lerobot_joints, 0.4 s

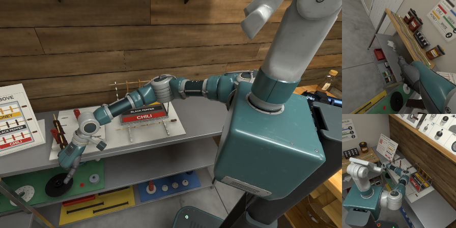R joints 69 12 -88 64 84 -42 -26, 609 127 70, 7 -1 -100, 31 95 1, 0, tips 54 100 78, 23 47 56, 5 45 53, -12 42 47, -29 43 47. Torso joints 758. Base. Camera 146 370 760, 23 -71 -67, -93 -37 7
{"j1.pos": 68.6, "j2.pos": 11.8, "j3.pos": -88.4, "j4.pos": 64.1, "j5.pos": 83.9, "j6.pos": -41.8, "j7.pos": -25.5, "grip.pos": 0, "thumb_x.pos": 54.4, "thumb_y.pos": 100.4, "thumb_z.pos": 78.0, "index_x.pos": 22.5, "index_y.pos": 46.6, "index_z.pos": 56.2, "middle_x.pos": 5.0, "middle_y.pos": 44.6, "middle_z.pos": 53.1, "ring_x.pos": -12.1, "ring_y.pos": 42.0, "ring_z.pos": 47.1, "little_x.pos": -29.0, "little_y.pos": 43.1, "little_z.pos": 46.9, "t1.pos": 757.8, "forward.pos": 0.0, "left.pos": 0.0, "turn_left.pos": 0.0}

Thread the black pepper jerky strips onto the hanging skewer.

{"j1.pos": 68.9, "j2.pos": 12.0, "j3.pos": -88.5, "j4.pos": 64.7, "j5.pos": 83.6, "j6.pos": -42.0, "j7.pos": -24.9, "grip.pos": 0, "thumb_x.pos": 54.7, "thumb_y.pos": 99.8, "thumb_z.pos": 77.9, "index_x.pos": 22.7, "index_y.pos": 48.5, "index_z.pos": 55.0, "middle_x.pos": 4.9, "middle_y.pos": 46.9, "middle_z.pos": 52.6, "ring_x.pos": -13.1, "ring_y.pos": 43.4, "ring_z.pos": 46.7, "little_x.pos": -29.4, "little_y.pos": 44.2, "little_z.pos": 47.0, "t1.pos": 757.8, "forward.pos": 0.1, "left.pos": 0.0, "turn_left.pos": 0.0}
